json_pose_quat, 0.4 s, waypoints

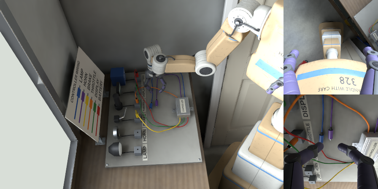R 184 -598 967, 14 10 -98, -60 80 0, 28, tips 0 -22 146, 0 22 146. L 284 -3 1446, 0 0 -100, 0 -100 0, 126, tips 0 75 146, 0 -74 147. Base. Camera 851 -1 2090, -42 -45 -79, -63 77 -10
{"right": {"position": [0.184, -0.598, 0.967], "rotation": [0.083, -0.317, 0.945, 0.025], "gripper": 0.028, "thumb": [0.000, -0.022, 0.146], "index": [0.000, 0.022, 0.146]}, "left": {"position": [0.284, -0.003, 1.446], "rotation": [0.001, -1.000, 0.000, 0.001], "gripper": 0.126, "thumb": [0.000, 0.075, 0.146], "index": [0.000, -0.074, 0.147]}, "base": [0.000, 0.000, 0.000]}

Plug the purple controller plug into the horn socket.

{"right": {"position": [0.190, -0.587, 0.886], "thumb": [0.000, -0.023, 0.146]}, "left": {"rotation": [0.001, -1.000, 0.000, 0.000]}}
